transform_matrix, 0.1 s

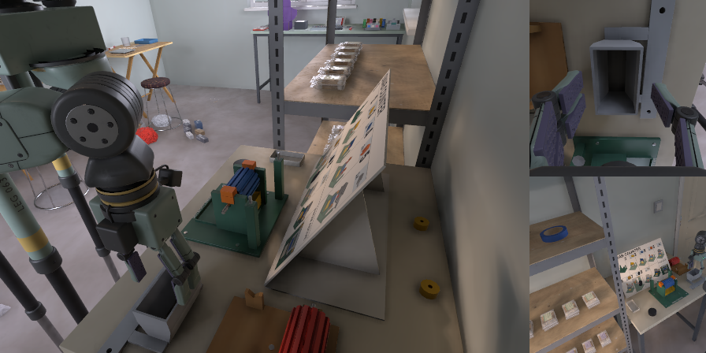R 505 -199 89, 0 0 -100, -100 -1 0, 72. Base. Camera 753 -410 435, -30 78 -54, 94 33 -5
matrix: 0.013 -1.000 0.000 0.505 -1.000 -0.013 0.003 -0.199 -0.003 0.000 -1.000 0.089; gripper: 0.072
base: 0.000 0.000 0.000

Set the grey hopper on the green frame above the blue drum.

matrix: 0.013 -1.000 0.001 0.506 -1.000 -0.013 0.002 -0.199 -0.002 -0.001 -1.000 0.083
